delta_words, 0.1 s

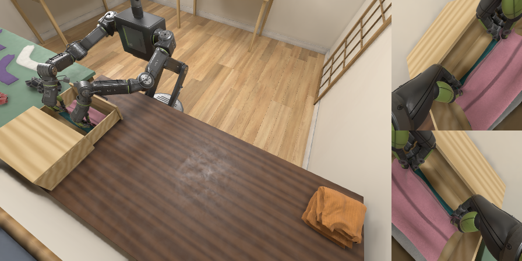R -737 811 675, 2 99 10, -19 10 -98, 0, tips 17 41 124, 22 53 126, 3 46 125, -13 47 122, -27 49 110. L -571 810 583, 7 100 6, 74 -10 67, 0, tips 15 -37 125, 21 -51 126, 3 -49 126, -13 -47 121, -28 -49 109. Base. Camera 886, 4 83 56, 100 -5 0

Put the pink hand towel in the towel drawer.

R near 1 tipnear 1t504540475i496473487m503488493r500501500l500500500 L left 1 near 1 tipnear 1 tipleft 1t507455474i497526486m503513493l500499500
